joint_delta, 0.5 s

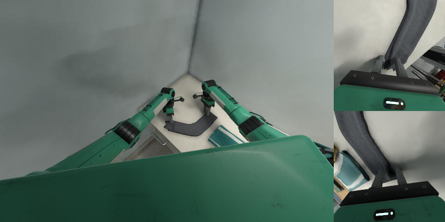R joints 33 28 -35 60 43 -104 96, 552 -372 825, -42 -4 -91, 90 10 -42, 34. L joints 41 -15 -44 38 37 -95 124, 529 -101 825, -42 -6 -91, -91 8 41, 34. Torso joints 834. Base. Camera 125 -13 1610, 52 -8 -85, -14 -99 0

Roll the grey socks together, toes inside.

R468532517655503502517505 L466575461722472452559500 B500500500
